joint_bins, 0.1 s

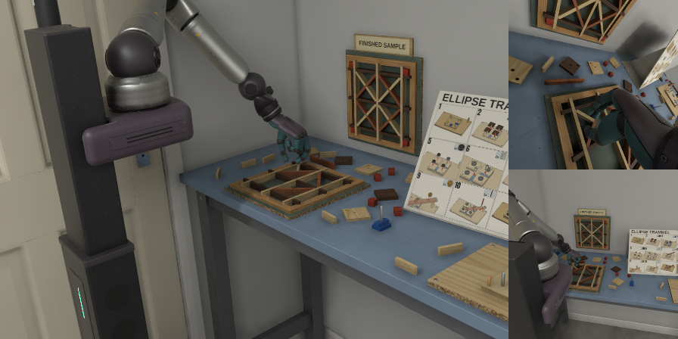R joints -50 70 -43 108 77 8 6, 514 33 939, -5 7 -100, 68 -73 -9, 20, tips 14 30 124, 24 65 126, 7 64 125, -10 40 66, -21 39 60. Torso joints 889. Base. Camera -475 -1225 1508, 53 78 -35, 81 -58 -8

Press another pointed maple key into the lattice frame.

132 125 133 128 111 123 141 53 128 128 128 128 128 128 128 128 128 128 128 128 128 128 128 129 128 128 128
